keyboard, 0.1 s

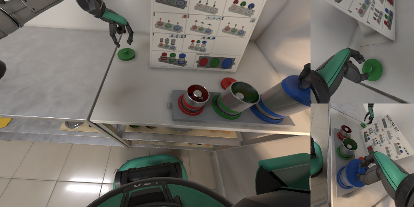R 422 197 175, -3 100 -2, -78 -1 63, 17, tips 15 30 124, 24 62 125, 5 61 125, -10 43 56, -22 42 51. L -142 292 500, 0 100 1, -83 1 -56, 39, tips 15 -20 124, 23 -74 125, 6 -74 125, -10 -40 66, -22 -39 60. Base. Camera 353, 3 87 50, 100 -3 0

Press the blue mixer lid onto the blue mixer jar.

R> f3 x15 L> x1
